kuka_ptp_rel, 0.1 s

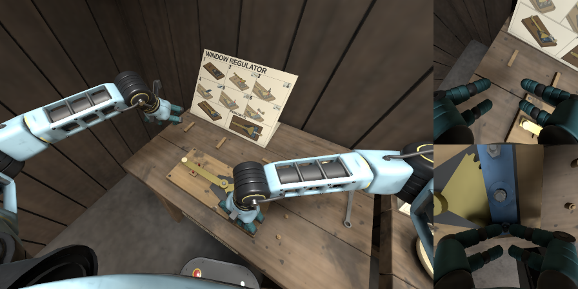R joints 81 25 -103 126 -107 82 44, 289 -28 842, 0 0 -100, -51 -86 0, 8, tips 19 -12 109, 19 12 109, -19 11 109, -19 -12 109. L joints 69 63 -70 109 -118 72 -39, 561 267 945, 49 -4 -87, 6 -99 8, 40, tips 19 28 112, 19 -28 112, -19 -28 112, -19 28 112. Torso joints 675. Base. Camera 128 14 1370, 62 10 -77, 17 -99 0

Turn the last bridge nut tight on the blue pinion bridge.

R: PTP_REL {A1 -0.87, A2 -0.08, A3 0.87, A4 -0.65, A5 -0.48, A6 0.55, A7 11.94}
R: GRIP(6.3)
L: GRIP(40.1)
